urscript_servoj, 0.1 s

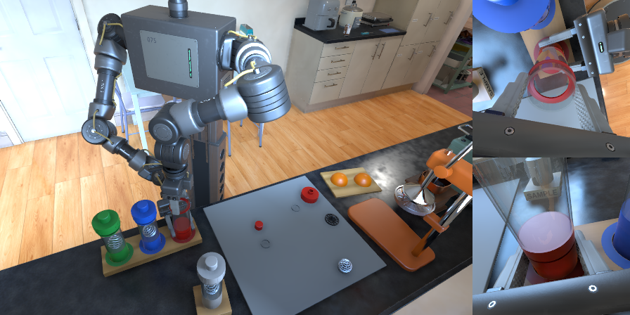R joints 42 -1 -109 75 33 -33 -128, 480 198 42, 65 68 -34, 72 -69 0, 56. L joints 101 26 -117 111 -66 2 95, 479 198 184, 0 0 -100, -98 -20 0, 60. Torso joints 933. Base. Camera 945 514 835, -73 -22 -65, -34 94 5
servoj([0.7318, -0.0196, -1.8957, 1.3152, 0.5699, -0.5748, -2.2321]) # right
rq_move(125) # right
servoj([1.7706, 0.4619, -2.0467, 1.9444, -1.1452, 0.0301, 1.6521]) # left
rq_move(116) # left
set_torso([0.933])
set_base([0.000, 0.000, 0.0000])

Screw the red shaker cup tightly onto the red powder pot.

servoj([0.7320, -0.0190, -1.8945, 1.3149, 0.5678, -0.5728, -2.2287]) # right
rq_move(148) # right
servoj([1.7957, 0.4486, -2.0953, 1.9497, -1.1007, 0.0383, 1.2024]) # left
rq_move(130) # left
set_base([0.000, 0.000, 0.0001])
